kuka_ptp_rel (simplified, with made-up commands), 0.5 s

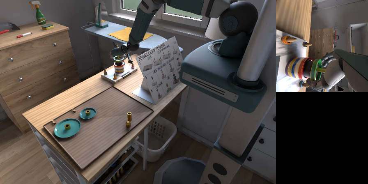R joints 2 75 78 -31 -53, 770 -49 955, 46 -50 -73, 79 61 8, 64, tips 15 6 124, 24 88 125, 6 81 124. Torso joints 876. Base. Camera -140 668 1534, 56 -56 -61, -71 -71 0

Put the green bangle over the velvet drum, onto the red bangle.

PTP_REL {A1 0.03, A2 3.81, A3 -3.34, A4 -0.45, A5 -0.02}
GRIP(64.4)
SET_thumb({thumb_x -1.1, thumb_y -7.4, thumb_z -0.1})
SET_index({index_x 0.7, index_y 7.7, index_z -0.2})
